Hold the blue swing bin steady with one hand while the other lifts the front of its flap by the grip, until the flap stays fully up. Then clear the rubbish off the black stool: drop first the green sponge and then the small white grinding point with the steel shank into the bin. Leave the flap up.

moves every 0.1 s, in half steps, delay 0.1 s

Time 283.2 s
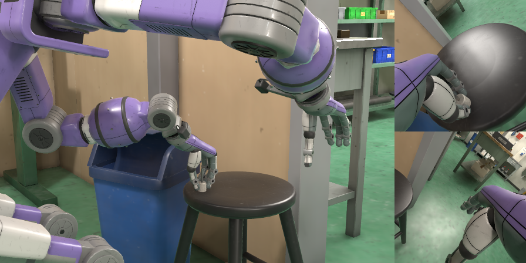C512 R564560501511599513561483577096t515488623i521606624m504607625r487607622e522493408 L503597557500600500420500440015t515470624i521440626m504440625r488445622e409559551

L500452500e511494513
L500424500e519490519
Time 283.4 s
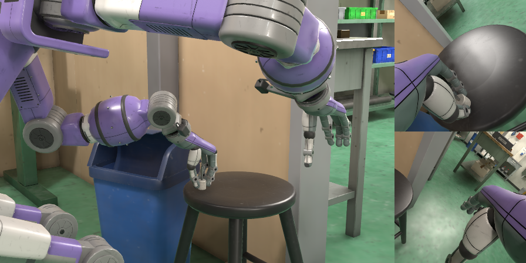C512 R564560501510599513561483577096t515488623i521606624m504607625r487607622e522493408 L503594557500600500420500440015t515470624i521440626m504440625r488445622e409559551

L500406506
L500410530500498500500
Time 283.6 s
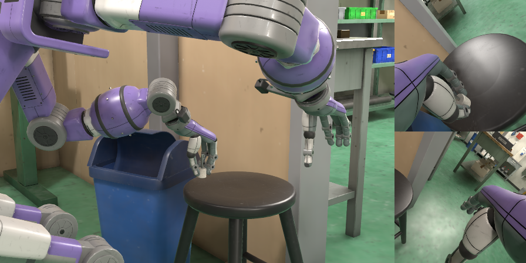C512 R564560501510599513561483577096t515488623i521606624m504607625r487607622e522493408 L503585557501600500420500440015t515470624i521439626m504440625r488445622e411558553

L499420554502496500500
L498450580502494500500
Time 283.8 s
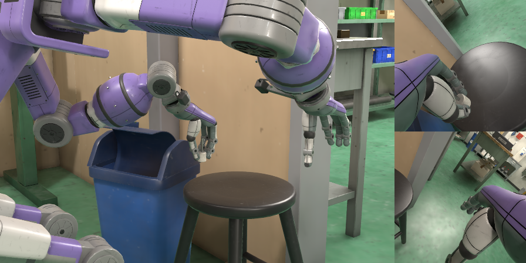C512 R564560501511599513561483577096t515488623i521606624m504607625r487607622e522493408 L503576561501600500421501439015t515470624i521439626m504440625r488445622e413557555

L497476598502492498500
L496492606502490498500
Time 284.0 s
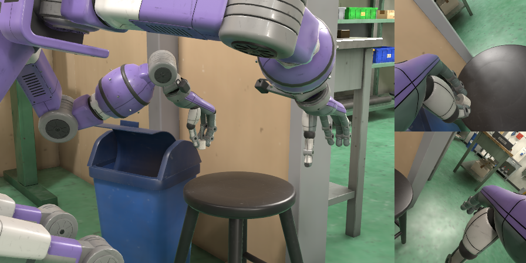C512 R564560501511599513561483577096t515488623i521606624m504607625r487607622e522493408 L503571570501600501422501437015t515470624i521439626m504440625r488445622e415555559

L498498606504490496500e488478541
L498498608504492496500
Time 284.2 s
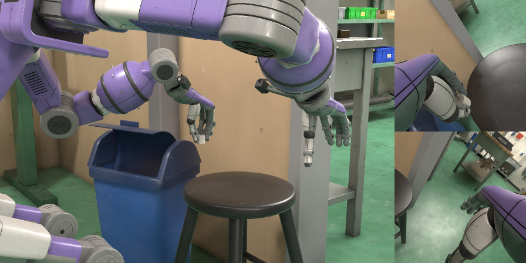C512 R564560501511599513561483577096t515488623i521606624m504607625r487607622e522493408 L503571581502600502425502434015t515470624i521439626m504440625r488445622e414553563

L496498608504492496500
L496498604504492496500
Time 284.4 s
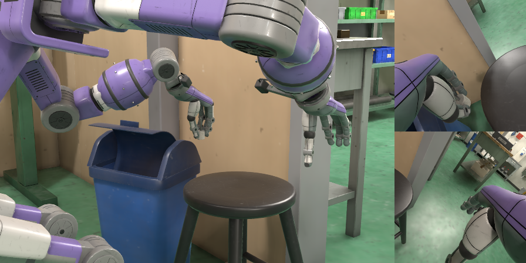C512 R564560501511599513561483577096t515488623i521606624m504607625r487607622e522493408 L502571592503600503426504433015t515470624i521439626m504440625r488445622e413550568

L499498602504492496500
L496498604504490496500
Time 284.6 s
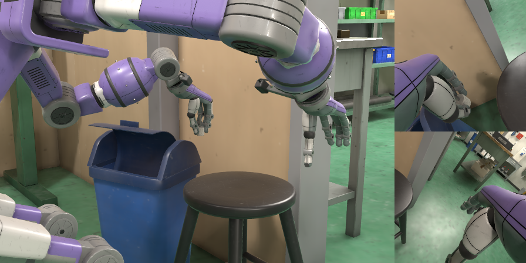C512 R564560501511599513561483577096t515488623i521606624m504607625r487607622e522493408 L502571603504600505429506430015t515470624i521439626m504440625r488445622e412548571

L496498604504490496500
L496498606504492496500
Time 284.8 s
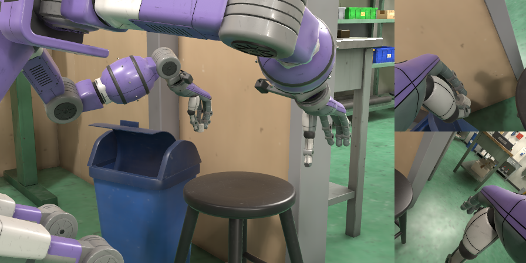C512 R564560501511599513561483577096t515488623i521606624m504607625r487607622e522493408 L502570614505600506431508428015t515470624i521439626m504440625r488445622e413546574

L496498606504492496500
L490498604504490496500
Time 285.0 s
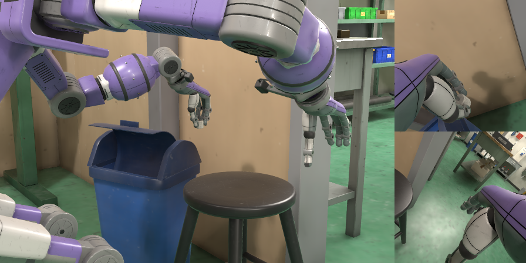C512 R564560501511599513561483577096t515488623i521606624m504607625r487607622e522493408 L502570626506600507433509426015t515470624i521439626m504440625r488445622e414543577

L485500601504490496500
L471500599504490496500
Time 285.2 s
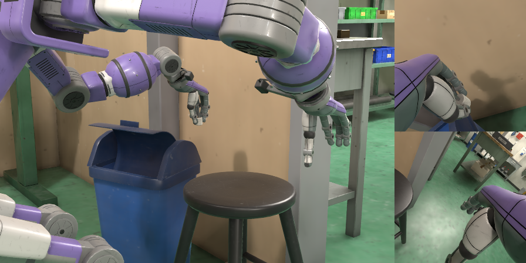C512 R564560501511599513561483577096t515488623i521606624m504607625r487607622e522493408 L501570637507599508436511424015t515470624i521439626m504440625r488445622e416540580

L455502592504490496500
L439502585504490496500
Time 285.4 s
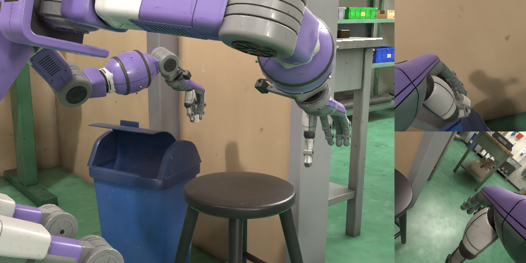C512 R564560501511599513561483577096t515488623i521606624m504607625r487607622e522493408 L497570647507599510439512422015t515470624i521439626m504440625r488445622e416537583

L428506578504490498500
L424514570504490498500
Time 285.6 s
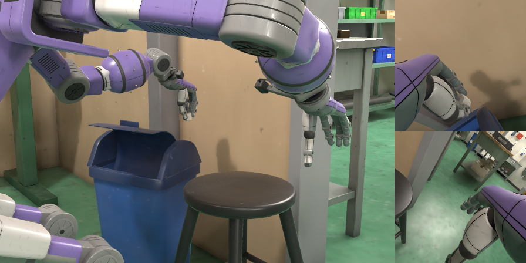C512 R564560501511599513561483577096t515488623i521606624m504607625r487607622e522493408 L491570656508599511442514420015t515470624i521439626m504440625r488445622e414535585

L426528566504490496500t500490497m501504498
L443556549
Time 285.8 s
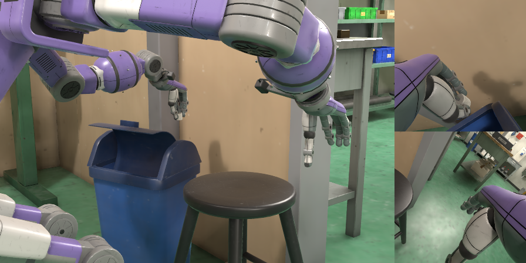C512 R564560501510599513561483577096t515488623i521606624m504607625r487607622e522493408 L482572663508599513445515418015t515470624i521439626m504440625r488445622e410534587

L466576528502496498500
L485574513
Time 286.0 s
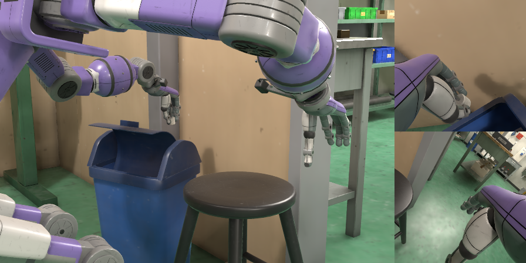C512 R564560501511599513561483577096t515488623i521606624m504607625r487607622e522493408 L477579668509599514447516417015t515470624i521440626m504440625r488445622e408534587

L496552504
L500524498
